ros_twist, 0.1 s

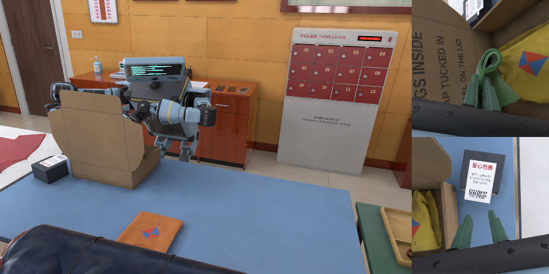R 622 -285 943, 30 5 -95, 16 -99 0, 29. L 599 5 941, 66 -45 -60, -49 35 -80, 9. Base. Camera 1675 810 1536, -87 -28 -41, -31 95 1

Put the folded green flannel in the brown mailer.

right_twist: {linear: {x: 0.000, y: 0.000, z: 0.000}, angular: {x: 0.00, y: 0.00, z: 0.00}}
right_gripper: {position: 0.029}
left_twist: {linear: {x: 0.056, y: -0.013, z: -0.037}, angular: {x: -0.10, y: -0.01, z: -0.01}}
left_gripper: {position: 0.004}
cmd_vel: {linear: {x: 0.000, y: 0.000}, angular: {z: 0.00}}
